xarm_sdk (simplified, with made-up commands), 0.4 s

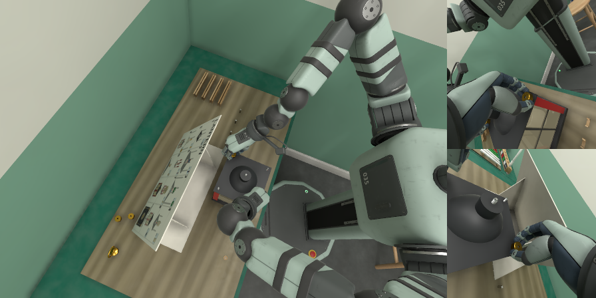R 494 -124 192, 6 3 -100, 92 38 6, 14, tips 13 26 104, 20 52 105, 5 54 106, -8 35 48. L 422 34 192, -5 -6 -100, 74 66 -7, 15, tips 13 -26 105, 20 -53 106, 5 -53 105, -8 -35 48. Base. Camera 572 147 880, -6 -38 -92, -100 -5 8
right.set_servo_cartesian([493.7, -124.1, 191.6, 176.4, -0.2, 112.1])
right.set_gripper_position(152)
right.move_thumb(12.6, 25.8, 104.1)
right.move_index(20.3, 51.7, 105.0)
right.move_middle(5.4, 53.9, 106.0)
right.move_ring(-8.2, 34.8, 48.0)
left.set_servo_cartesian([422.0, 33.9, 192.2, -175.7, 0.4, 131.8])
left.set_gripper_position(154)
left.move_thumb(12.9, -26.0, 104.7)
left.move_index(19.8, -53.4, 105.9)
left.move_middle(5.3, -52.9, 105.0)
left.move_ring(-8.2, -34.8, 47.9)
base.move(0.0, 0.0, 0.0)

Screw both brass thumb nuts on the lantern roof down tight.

right.set_servo_cartesian([494.9, -125.7, 191.7, 176.0, 0.2, 76.1])
right.set_gripper_position(6)
right.move_thumb(12.5, 37.1, 101.1)
right.move_index(19.3, 46.6, 103.1)
right.move_middle(5.0, 44.4, 102.2)
right.move_ring(-8.3, 36.0, 46.8)
left.set_servo_cartesian([421.2, 34.0, 192.7, -175.6, 0.3, 96.2])
left.set_gripper_position(2)
left.move_thumb(12.0, -35.5, 102.2)
left.move_index(18.8, -47.0, 103.9)
left.move_middle(5.3, -48.9, 104.0)
left.move_ring(-8.2, -35.3, 47.4)
